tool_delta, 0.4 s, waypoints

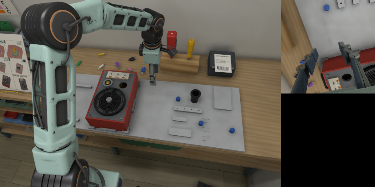R -5 712 585, 0 100 0, -18 0 -98, 60. Base. Camera 862, -7 82 57, 100 9 0

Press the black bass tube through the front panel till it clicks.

R644513524500501500500 B500500500
